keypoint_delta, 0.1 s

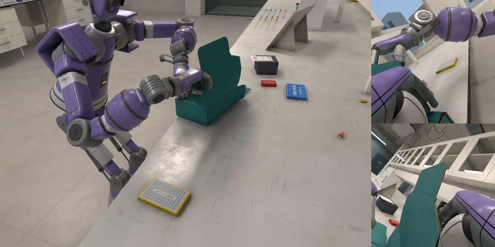R 50 408 848, 54 72 44, 56 -69 45, 12, tips 14 33 124, 21 60 125, 4 60 125, -12 61 122. L -36 487 951, 3 92 -38, -6 38 92, 39, tips 15 -20 124, 21 -74 126, 4 -72 124, -12 -75 122. Base. Camera 1479, -1 55 83, 100 2 0

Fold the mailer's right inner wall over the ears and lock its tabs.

R503500499505493504494507496t502506498i500495499m500498499r500500500 L501511500498501507499499498t499499501i500500500m500497502r500500500 B500500500
